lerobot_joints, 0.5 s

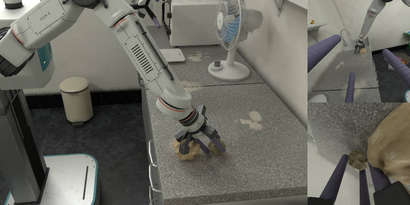R joints 129 3 -29 93 102 -34 1, 744 -471 33, 61 0 -79, -79 0 -61, 51. L joints 143 46 32 111 61 -54 71, 577 33 325, 10 -99 -7, -99 -9 -8, 116. Torso joints 725. Camera 467 -1109 657, 9 82 -56, 99 -11 0
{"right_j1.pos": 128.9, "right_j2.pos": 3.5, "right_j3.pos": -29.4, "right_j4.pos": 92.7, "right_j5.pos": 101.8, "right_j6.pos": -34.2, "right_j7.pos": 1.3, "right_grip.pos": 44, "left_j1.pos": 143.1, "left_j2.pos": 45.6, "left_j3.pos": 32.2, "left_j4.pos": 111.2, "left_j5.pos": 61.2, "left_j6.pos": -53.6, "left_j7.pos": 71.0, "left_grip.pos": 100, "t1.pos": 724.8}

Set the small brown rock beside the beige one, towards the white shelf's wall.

{"right_j1.pos": 127.3, "right_j2.pos": 3.6, "right_j3.pos": -29.3, "right_j4.pos": 91.2, "right_j5.pos": 99.5, "right_j6.pos": -34.2, "right_j7.pos": 4.0, "right_grip.pos": 38, "left_j1.pos": 143.1, "left_j2.pos": 45.6, "left_j3.pos": 32.2, "left_j4.pos": 111.2, "left_j5.pos": 61.2, "left_j6.pos": -53.6, "left_j7.pos": 71.0, "left_grip.pos": 100, "t1.pos": 724.8}
